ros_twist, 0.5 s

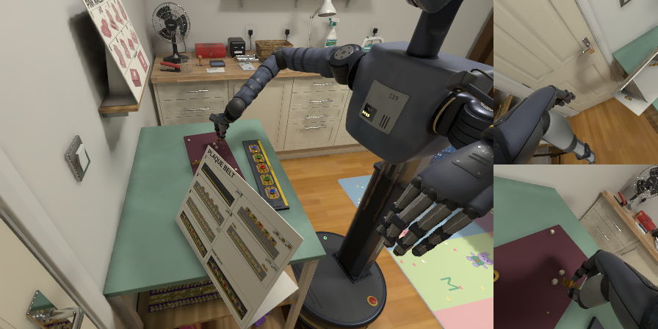R 446 -515 68, 0 -1 -100, 26 -97 1, 1, tips 15 36 124, 16 59 125, 6 44 64, -10 41 57, -22 41 52. L 401 345 427, 0 0 -100, -100 0 0, 96, tips 15 12 123, 21 -106 124, 4 -106 125, -13 -107 122, -28 -104 102. Base. Camera 729 474 718, -31 -72 -62, -93 37 3

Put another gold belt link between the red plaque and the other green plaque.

right_twist: {linear: {x: -0.075, y: 0.213, z: 0.000}, angular: {x: 0.01, y: 0.00, z: 0.95}}
right_gripper: {position: 0.000}
right_thumb: {thumb_x: 0.000, thumb_y: 0.000, thumb_z: 0.000}
right_index: {index_x: 0.000, index_y: 0.000, index_z: 0.000}
right_middle: {middle_x: 0.000, middle_y: 0.002, middle_z: -0.002}
right_ring: {ring_x: 0.000, ring_y: 0.002, ring_z: -0.002}
right_little: {little_x: 0.000, little_y: 0.000, little_z: 0.000}
left_twist: {linear: {x: 0.000, y: 0.000, z: 0.000}, angular: {x: 0.00, y: 0.00, z: 0.00}}
left_gripper: {position: 0.096}
left_thumb: {thumb_x: 0.000, thumb_y: 0.000, thumb_z: 0.000}
left_index: {index_x: 0.000, index_y: 0.000, index_z: 0.000}
left_middle: {middle_x: 0.000, middle_y: 0.000, middle_z: 0.000}
left_ring: {ring_x: 0.000, ring_y: 0.000, ring_z: 0.000}
left_little: {little_x: 0.000, little_y: 0.000, little_z: 0.000}
cmd_vel: {linear: {x: 0.000, y: 0.000}, angular: {z: 0.000}}
